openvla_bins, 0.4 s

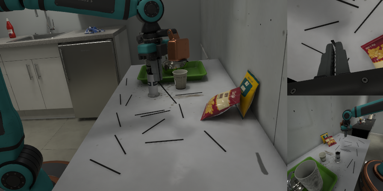R 50 -64 824, 15 94 31, 71 -32 63, 4. Camera 431, -11 -92 -38

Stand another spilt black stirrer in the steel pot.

113 79 175 153 96 153 14
